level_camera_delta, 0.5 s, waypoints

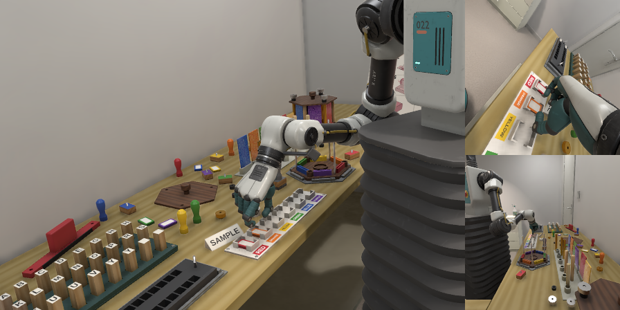R 9 509 1006, -12 99 8, -58 -1 -82, 23, tips 17 20 106, 17 73 107, 6 43 74, -10 40 66, -21 39 59. Base. Camera 546, -3 32 95, 99 10 0

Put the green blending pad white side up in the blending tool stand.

R465491515501498499499t500500500i500500500m500500499r500501501l499500500 B500500500
